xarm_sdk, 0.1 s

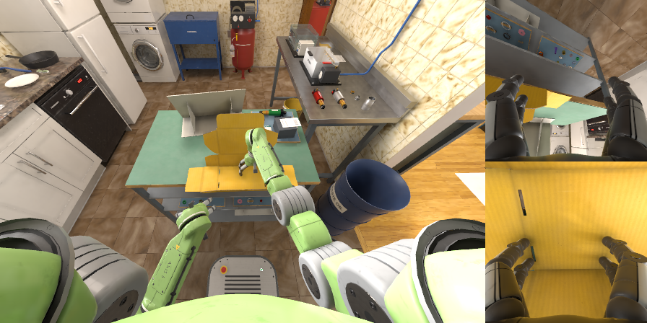R 566 -54 826, 1 0 -100, -4 100 0, 112, tips 19 -64 147, 18 64 146, -18 64 146, -18 -64 146. L 333 200 872, 44 25 -86, -48 88 1, 126, tips 19 74 147, 18 -74 146, -18 -74 147, -18 74 146. Base. Head 0 54. Camera 100 1 1559, 58 0 -81, 0 -100 0
right.set_servo_cartesian([565.6, -53.9, 826.2, 179.9, 0.5, -177.5])
right.set_gripper_position(753)
right.move_thumb(18.8, -63.9, 146.7)
right.move_index(18.4, 63.8, 146.5)
right.move_middle(-18.4, 63.6, 146.3)
right.move_ring(-18.4, -63.6, 146.4)
left.set_servo_cartesian([333.4, 200.0, 871.8, 179.0, 30.4, -152.1])
left.set_gripper_position(850)
left.move_thumb(18.8, 73.5, 146.5)
left.move_index(18.4, -74.0, 146.0)
left.move_middle(-18.4, -73.9, 146.6)
left.move_ring(-18.4, 73.9, 146.2)
base.move(0.0, 0.0, 0.0)
head.move(0.1, 54.4)

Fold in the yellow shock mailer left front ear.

right.set_servo_cartesian([560.9, -56.4, 809.8, 179.7, 0.0, -178.0])
right.set_gripper_position(653)
right.move_thumb(18.9, -62.5, 147.3)
right.move_index(18.4, 59.3, 147.4)
right.move_middle(-18.4, 64.5, 147.0)
right.move_ring(-18.4, -57.0, 147.7)
left.set_servo_cartesian([339.8, 210.5, 868.5, 175.5, 28.5, -157.8])
left.move_thumb(18.8, 74.2, 145.8)
left.move_index(18.4, -73.9, 146.1)
left.move_middle(-18.4, -74.3, 146.9)
left.move_ring(-18.4, 73.8, 146.3)
base.move(0.0, -0.1, 0.0)
